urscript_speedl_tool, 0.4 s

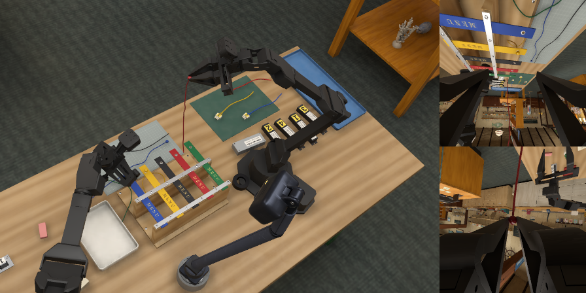R 86 1037 956, -91 41 -7, 15 16 -98, 11. L -65 1309 819, 45 78 43, -69 -1 73, 66. Camera 2343, 13 81 57, 99 -15 0

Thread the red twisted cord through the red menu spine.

speedl(in_tool([0.022, 0.003, 0.010, 0.00, 0.00, 0.00]), a=5) # right
rq_move(225) # right
speedl(in_tool([0.000, 0.000, 0.000, 0.00, 0.00, 0.00]), a=5) # left
rq_move(0) # left
